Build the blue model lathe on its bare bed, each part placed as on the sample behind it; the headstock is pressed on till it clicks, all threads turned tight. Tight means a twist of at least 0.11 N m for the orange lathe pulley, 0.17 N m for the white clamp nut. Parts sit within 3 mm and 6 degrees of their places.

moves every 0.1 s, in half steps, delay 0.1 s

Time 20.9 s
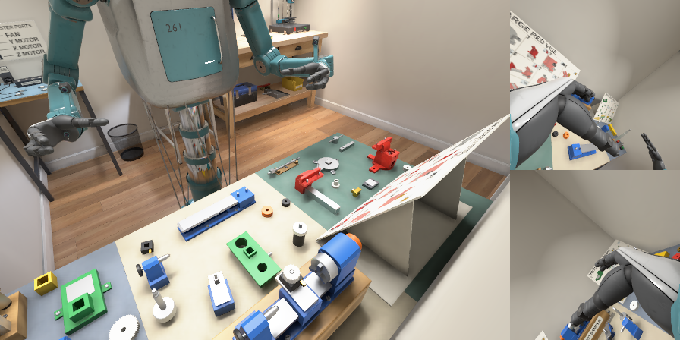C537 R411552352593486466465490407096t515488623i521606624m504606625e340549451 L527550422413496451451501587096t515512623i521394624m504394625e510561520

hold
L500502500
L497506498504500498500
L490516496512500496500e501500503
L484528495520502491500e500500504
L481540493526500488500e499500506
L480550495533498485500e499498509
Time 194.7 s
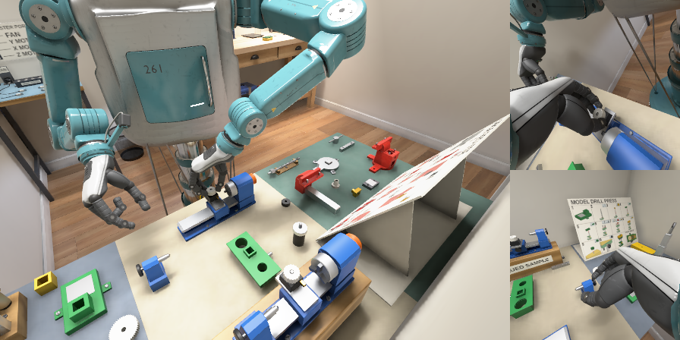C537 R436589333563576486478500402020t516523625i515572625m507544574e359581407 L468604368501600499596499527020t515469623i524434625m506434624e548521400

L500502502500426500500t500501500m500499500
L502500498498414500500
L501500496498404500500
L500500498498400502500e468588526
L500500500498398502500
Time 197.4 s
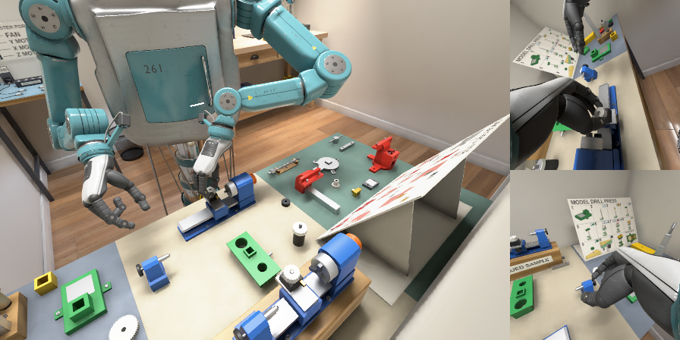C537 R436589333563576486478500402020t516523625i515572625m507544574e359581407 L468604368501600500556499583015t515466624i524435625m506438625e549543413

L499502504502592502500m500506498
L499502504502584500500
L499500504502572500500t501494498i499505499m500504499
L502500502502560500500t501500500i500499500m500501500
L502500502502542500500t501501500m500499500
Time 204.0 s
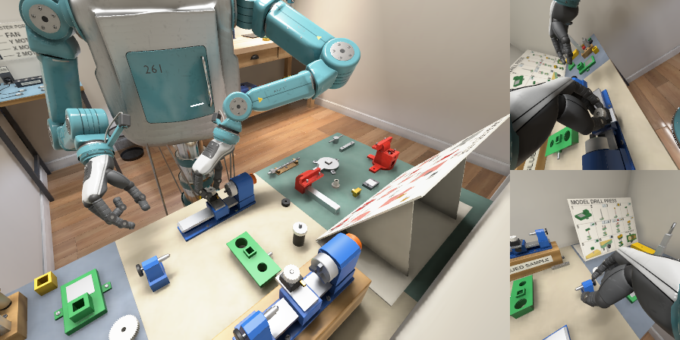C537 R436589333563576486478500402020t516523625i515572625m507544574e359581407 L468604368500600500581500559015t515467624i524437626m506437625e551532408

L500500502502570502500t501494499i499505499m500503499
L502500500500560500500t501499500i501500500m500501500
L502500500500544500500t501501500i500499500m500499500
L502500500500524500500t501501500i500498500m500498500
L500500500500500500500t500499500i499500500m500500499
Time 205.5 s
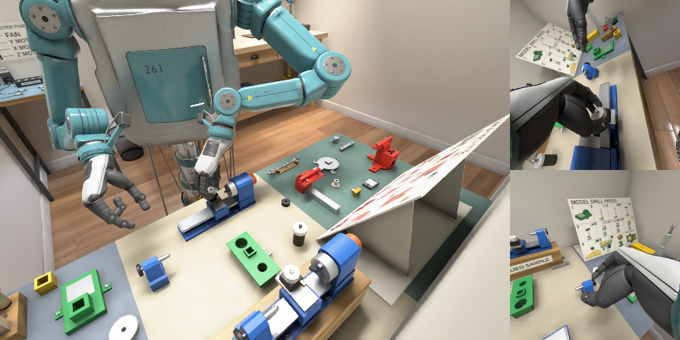C537 R436589333563576486478500402020t516523625i515572625m507544574e359581407 L468604368500600500518500598026t515473624i524432626m506433625e541554414

L498500500500414498500t500497500i500506499m500504500
L498500502500432498500
L498502502500460498500m500504500
L498502502500484498500t500501500i499500500m500499500
L500500500500510498500t500497499i499502499m500501499e510490494
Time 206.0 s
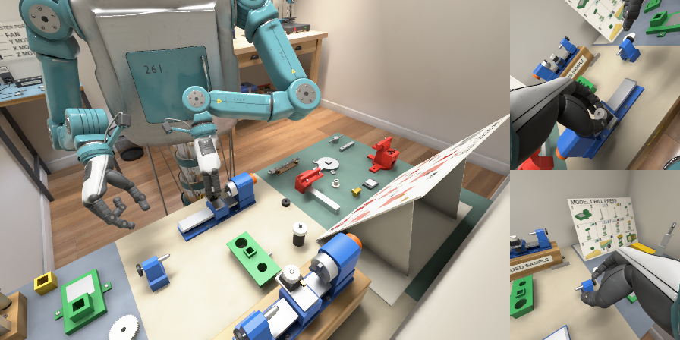C537 R436589333563576486478500402020t516523625i515572625m507544574e359581407 L467604368500600501459499591019t515471624i525436625m506436625e527563412

L500500500500534500500t501493498i499504499m500503499
L500500500500562500500
L500500502500586500500t500494499e577442511
L502500500500600502500t500493499i499505499m500503499
L502500500502602502500t500491498i499506499
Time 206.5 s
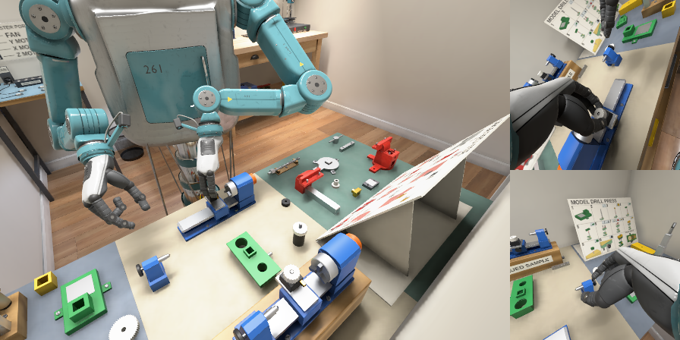C537 R436589333563576486478500402020t516523625i515572625m507544574e359581407 L467604368501600500506500600017t516469623i524436625m506437625e542552413

L502500502502602502500t500490497i499507498m500504498e558420497
L500502502502602502500t500489497i499508498m500505498
L500502502502596502500
L500500502500586502500t500490497
L500500502500576502500t500492497i499506498m500504498
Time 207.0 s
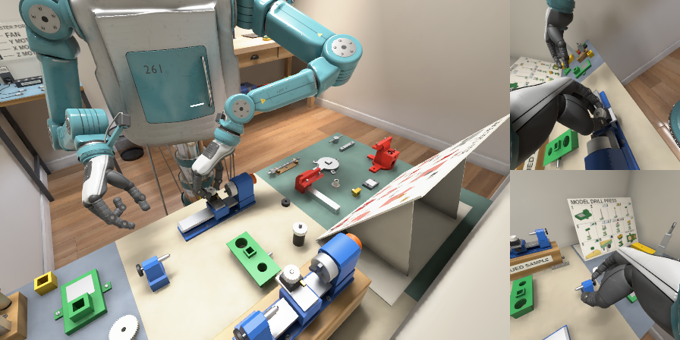C537 R436589333563576486478500402020t516523625i515572625m507544574e359581407 L468604368500600500581500558016t515467623i524437625m506437624e551531407

L502500500502564500500t500497499i500502499m500502499
L502500500502552500500t501500500i500499500m500499500e473444455
L500500500500532500500t501501500i500498500
L500500500500510500500i499500500
L502500502500482500500t500501500i500499500m500499500
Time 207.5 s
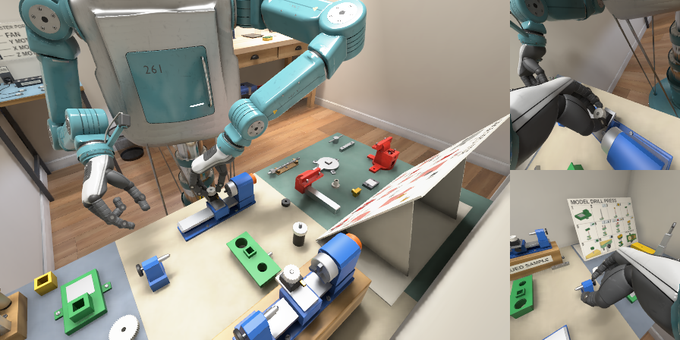C537 R436589333563576486478500402020t516523625i515572625m507544574e359581407 L468604368500600500599500517019t515469623i524435625m506435625e546520399

L499500504500460500500t500502500i500498500m500498500
L497500503502444500500e525558544
L498500502500434500500
L502500498500424498500i500499500
L500500498498412498500
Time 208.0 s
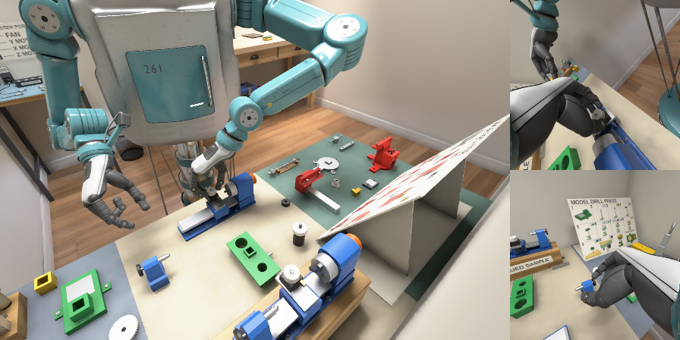C537 R436589333563576486478500402020t516523625i515572625m507544574e359581407 L468605369500600501582499557023t515471623i524433625m506433625e551533409

L500500498498402500500m500501500
L498498498498398500500e458584515
L498498498498398500500
L497498497498398500500e425572487
L498500502498404500500t500499501i499504500m500503500
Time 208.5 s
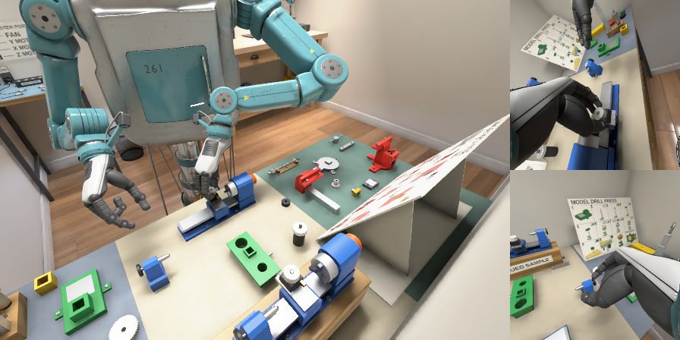C537 R436589333563576486478500402020t516523625i515572625m507544574e359581407 L468604368500600501509499600023t515471623i524433625m506433625e539555413

L498500502500422498500t500498501i499505500m500504500
L498500502500446498500i500505500
L498500500500472498500t500499500i500501500m500499500
Lt501495498i499502499m500501499
Lt501491497i499504498m500503498
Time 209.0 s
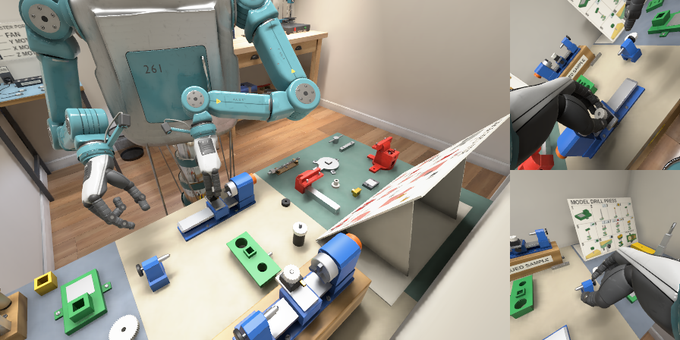C537 R436589333563576486478500402020t516523625i515572625m507544574e359581407 L468604368500600500458500591019t515470624i524436626m506436625e527563411

hold
L498500500500500500500i499506499m500503500
Lt501492498i499506499m500503500
hold
L500500500500506500500t501491498i499507498m500503499e507492495
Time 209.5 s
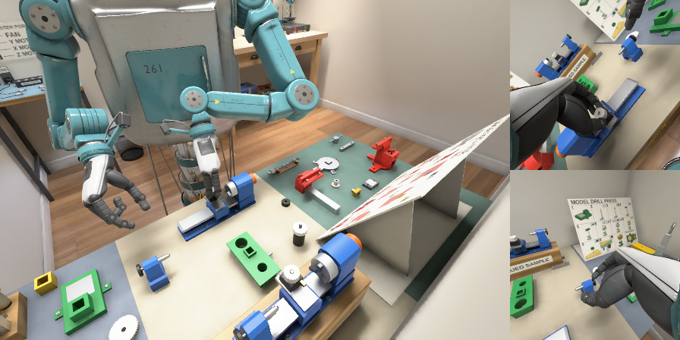C537 R436589333563576486478500402020t516523625i515572625m507544574e359581407 L467604368500600500458500591017t515468624i524436626m507438625e527563411

L500500500500524500500e525482497
L500502500500548500500
L500502500500574500500
L502502502502592500500e579438511
L502502502502598500500t502489497i499507498m500504499
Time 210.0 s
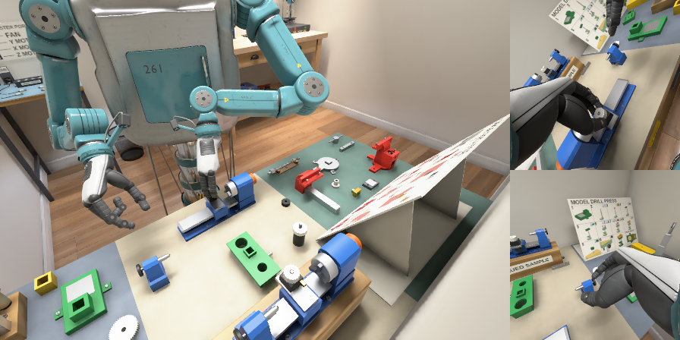C537 R436589333563576486478500402020t516523625i515572625m507544574e359581407 L467604368501600500498500600016t515468624i524436625m507438624e540554412

L502500502502600502500t502488496i499508497m499505498e567422505
L502502502502602502500t502487496i499509497
L501502504502598502500
L499500504502588502500e511410457
L499500504502580502500m501506498
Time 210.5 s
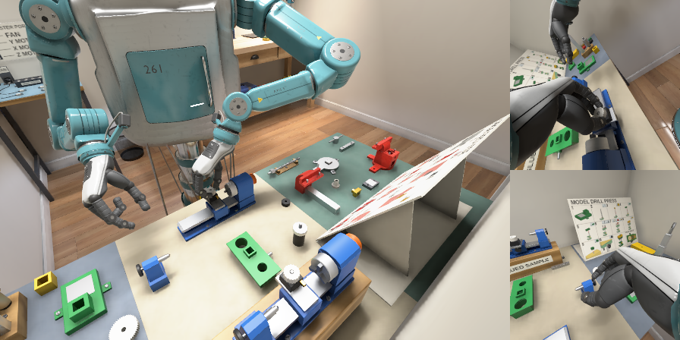C537 R436589333563576486478500402020t516523625i515572625m507544574e359581407 L468604368500600500576500565015t516467623i524436625m505438624e551533408

L499500504502570500500t501494499i499505499m500503499
L502500502502560500500t501500500i500499500m500501500
L502500502500542500500t501501500m500499500
L500502502500522500500t501502500i500498500m500499500
L499502504502496498500t500499500i500501500m500500499e502506502
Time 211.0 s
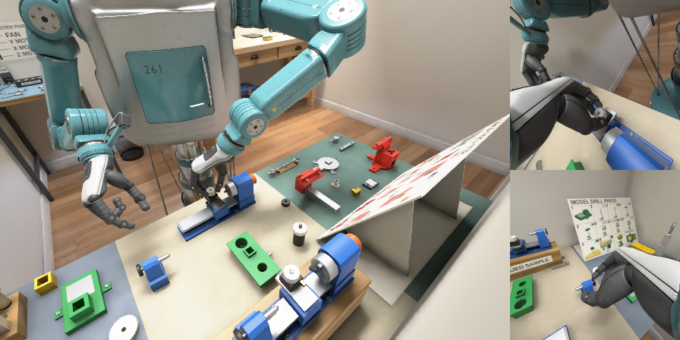C537 R436589333563576486478500402020t516523625i515572625m507544574e359581407 L468604368499600499598501520018t516468624i525434625m505436625e546518398

L499502504502472498500t500500499i500499500e515518518
L497500503502450500500t500502500m500499500e525556543
L500500502500434500500m500498500
L502500500500422498500t500501500i500499500
L500500498498412498500
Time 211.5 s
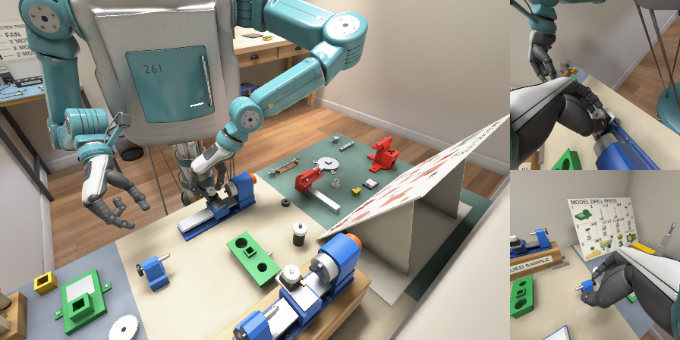C537 R436589333563576486478500402020t516523625i515572625m507544574e359581407 L467605369500600501584499554022t516470624i525433625m505433625e551532408

L501500496498402500500
L500500498498398500500
L498500500498398500500t500501500
L498500500498398498500t500502500m501500500e426576490
L498500500500400498500t500500501i499502500m501501501
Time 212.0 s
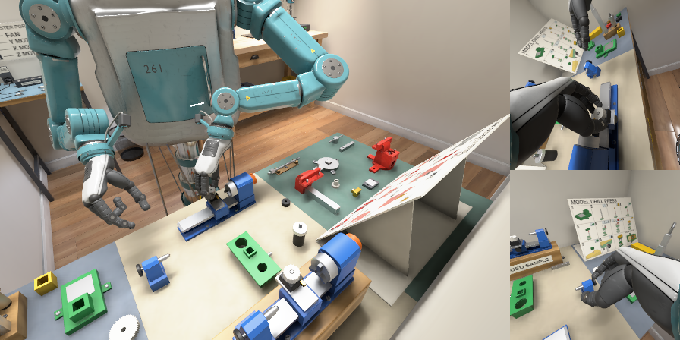C537 R436589333563576486478500402020t516523625i515572625m507544574e359581407 L468605368500600501513500599023t515471624i525433625m505433625e540555413

L498500500500416498500t500497501i499505500m501503501
L498500502500436498500m500504500e437536488
L498500502500464498500t500498500i500501500m500501500
Lt501493498i499503499m500503499
L500500500500516500500t501488496i499506498m500505498
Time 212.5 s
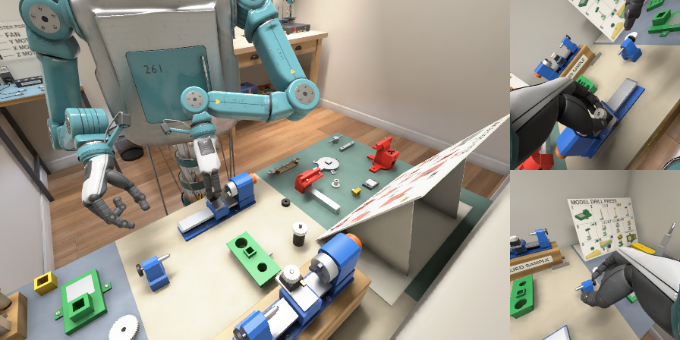C537 R436589333563576486478500402020t516523625i515572625m507544574e359581407 L467604368500600501457499590019t515470625i524435626m506436625e527563411

L500500500500540500500t501487496i499507498
L502500500500568500500i499509498m500506498
L500500500500588500500e580440510
L502500500500600500500t501487496
L502500502502602502500t501486496i499509497m500506498
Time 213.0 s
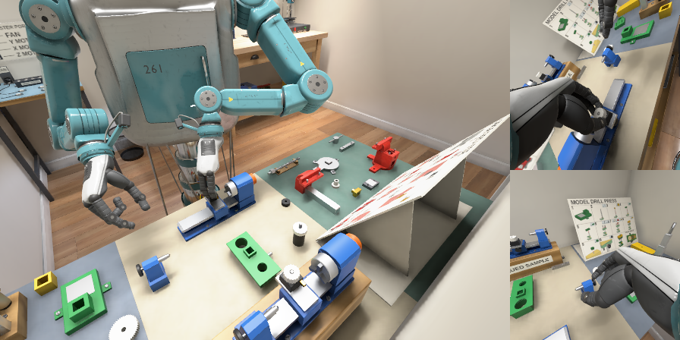C537 R436589333563576486478500402020t516523625i515572625m507544574e359581407 L467604368501600500508500600016t515468624i524436626m506438625e542552413

L500500502502602502500e558420497
L500500502502602502500t501487496m500505498
L500500502502594502500t501488497i498508498
L500500502502584502500t501489497i498507498
L500500502502576502500t501493498i499504499m500503499e483408439
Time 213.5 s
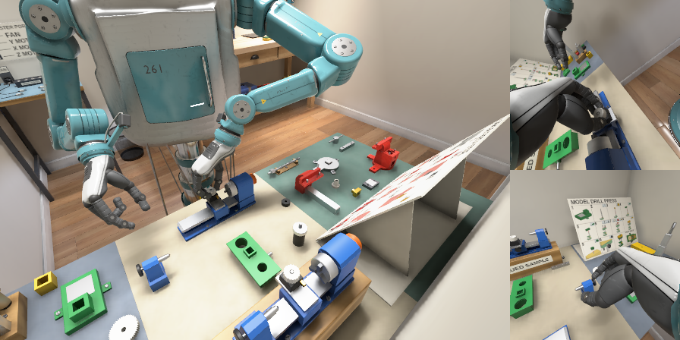C537 R436589333563576486478500402020t516523625i515572625m507544574e359581407 L468605368500600500582500557016t515468624i524437625m506437625e550531407

L502500502500564500500t500499500i500501500m500501500
L502498500500546500500t500501500i501499500m500499500
L500500500500526500500t500502500i500499500
L500500500500502500500t500499500i500500499m500501500
L500500502500476500500t500500499i500499500m500500499
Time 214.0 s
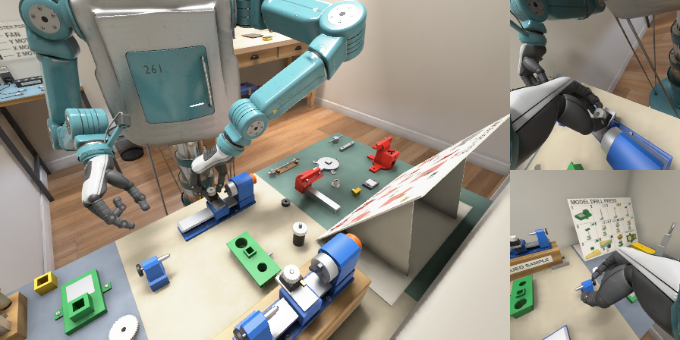C537 R436589333563576486478500402020t516523625i515572625m507544574e359581407 L468605368500600500598500519019t515470624i524435626m506435625e547520399

L499500504502454500500t500503500i500497500m500497500
L497500503502438500500i500496500m500496499e527572553
L500500500500426500500t500503500i500498500
L502500498498414498500m500499500
L500500498498404498500
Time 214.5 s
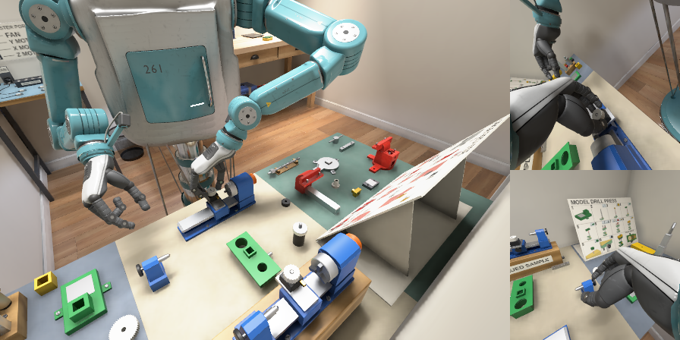C537 R436589333563576486478500402020t516523625i515572625m507544574e359581407 L468605369500600501577499563026t515472624i524432625m506432625e551537410

L498498498498398500500t500501500e465586521
L498498498498398500500m500501500
L498500498498398500500
L496500499500398500500i499502500e415570487
L496500501500412498500t500496500i499505500m500504500
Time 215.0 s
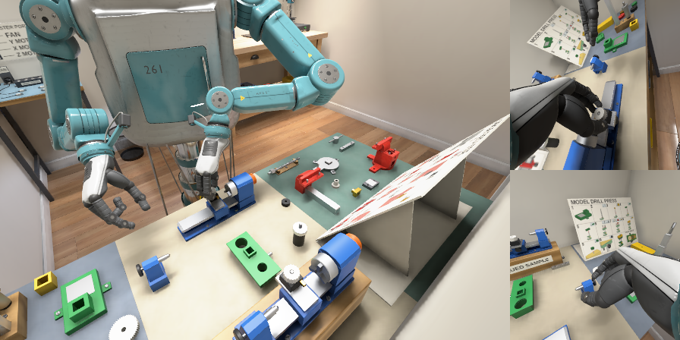C537 R436589333563576486478500402020t516523625i515572625m507544574e359581407 L468604368499600501498499600026t515473624i524432625m506432625e536557412

L498500502500434498500i500505500
L498502502500460498500i500504500m500504500
L500502502500482498500t500499500i500502499m500499500
L500500500t501496499i499503499m500501499
L500500500t501493498i499504499m500502499
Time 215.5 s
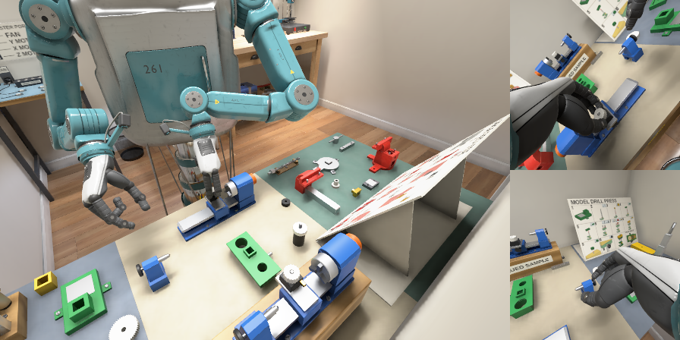C537 R436589333563576486478500402020t516523625i515572625m507544574e359581407 L467604368500600501457499590020t515470624i524436625m506436625e527563411

Li499504499
Lt501493498i499506498m500503499
Lt501492498i499507498m500504499
L500500500500506500500
L500500500500524500500
L500500500500548500500e547468500
